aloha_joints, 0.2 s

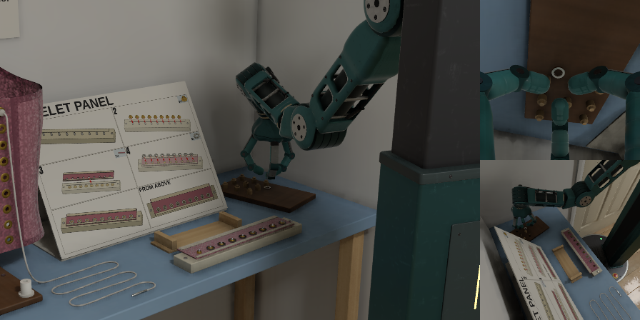R joints -6 35 70 -36 -95 -105, 586 0 792, 2 7 -100, -27 96 6, 22, tips 0 -21 136, 16 9 136, -16 9 136. Torso joints 617. Base. Camera -1028 729 1391, 88 -36 -30, -37 -93 3
[-0.109, 0.608, 1.229, -0.625, -1.658, -1.840, 0.15, 0.000, -0.021, 0.136, 0.016, 0.009, 0.136, -0.016, 0.009, 0.136, 0.617, 0.000, 0.000, 0.000]

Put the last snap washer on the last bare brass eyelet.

[-0.133, 0.624, 1.158, -0.682, -1.647, -1.798, 0.11, 0.000, -0.021, 0.135, 0.013, 0.007, 0.135, -0.014, 0.008, 0.135, 0.617, 0.000, 0.000, 0.000]
